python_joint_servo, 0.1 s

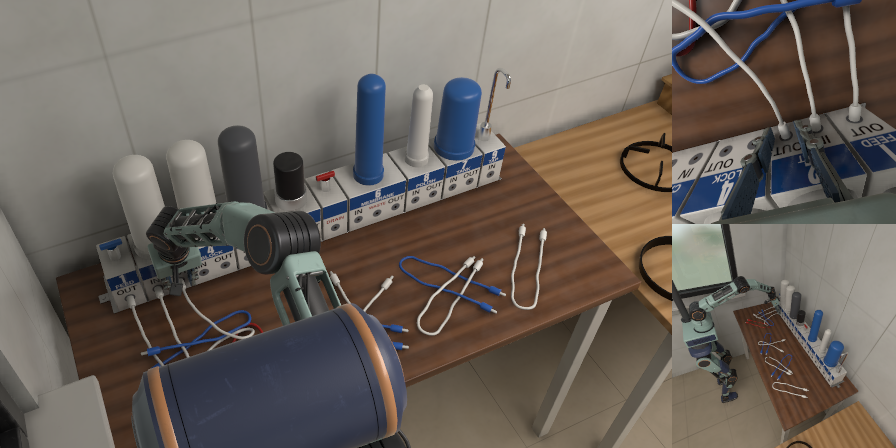R joints 4 62 30 71 -47 40 40, 720 136 60, 32 0 -95, -1 100 0, 37. Torso joints 406. Base. Camera -308 193 1298, 62 -27 -74, -40 -92 -1
arm.servo_j([0.067, 1.083, 0.516, 1.243, -0.818, 0.692, 0.705])
arm.gripper.move(0.037)
torso.move(0.406)
base.move(0.000, 0.000, 0.000)

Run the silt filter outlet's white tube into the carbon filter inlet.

arm.servo_j([0.068, 1.081, 0.517, 1.244, -0.816, 0.694, 0.704])
